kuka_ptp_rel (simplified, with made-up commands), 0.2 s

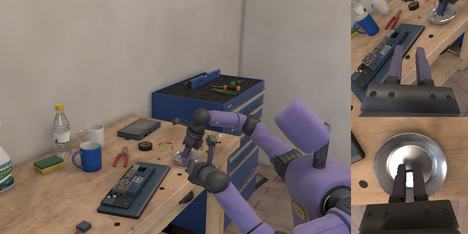R joints -7 107 34 93 -91 91 55, 384 -413 916, 26 -26 -93, -71 -71 0, 10. L joints 91 12 -50 82 -79 47 -52, 453 -133 1018, 14 -98 -13, -89 -7 -45, 19. Torso joints 178. Camera 747 848 1518, -23 -92 -32, -97 24 1

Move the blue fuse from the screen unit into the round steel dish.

R: PTP_REL {A1 -0.30, A2 -0.18, A3 -0.23, A4 0.13, A5 -0.17, A6 -0.46, A7 0.09}
R: GRIP(23.9)
